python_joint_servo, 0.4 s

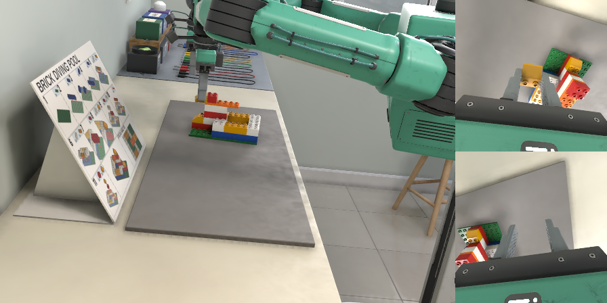R joints 94 37 -92 73 93 -91 27, 717 -274 146, 0 1 -100, 15 -99 -1, 46. L joints 101 15 -101 86 -79 83 -92, 607 -2 150, 0 0 -100, 32 -95 0, 30. Torso joints 589. Base. Camera 239 1287 523, 20 -91 -37, -96 -25 10
right.servo_j([1.634, 0.648, -1.603, 1.278, 1.619, -1.586, 0.475])
right.gripper.move(0.046)
left.servo_j([1.767, 0.266, -1.757, 1.508, -1.377, 1.449, -1.603])
left.gripper.move(0.030)
torso.move(0.589)
base.move(0.000, 0.000, 0.000)

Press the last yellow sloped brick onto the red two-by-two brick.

right.servo_j([1.633, 0.646, -1.604, 1.279, 1.615, -1.583, 0.478])
left.servo_j([1.767, 0.029, -1.730, 1.290, -1.343, 1.479, -1.736])
left.gripper.move(0.000)
torso.move(0.590)
